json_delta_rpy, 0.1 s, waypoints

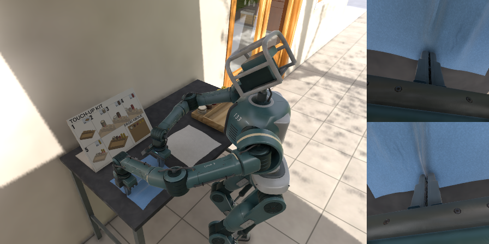R 469 18 13, 0 0 -100, 84 -54 0, 3. L 591 205 14, 0 0 -100, -83 55 -1, 1. Base. Camera 229 949 1014, 10 -79 -60, -99 -12 -1

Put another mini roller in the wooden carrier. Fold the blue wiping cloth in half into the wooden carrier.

{"right": {"position": {"x": 0.7, "y": -1.6, "z": -7.0}, "rotation": {"roll": -0.2, "pitch": 0.3, "yaw": 0.1}, "grip": 0.03}, "left": {"position": {"x": -0.5, "y": 0.2, "z": 9.8}, "rotation": {"roll": 0.0, "pitch": 0.1, "yaw": -0.1}, "grip": 0.48}, "base": {"forward": 0.0, "left": -0.1, "turn_left": 0.0}}
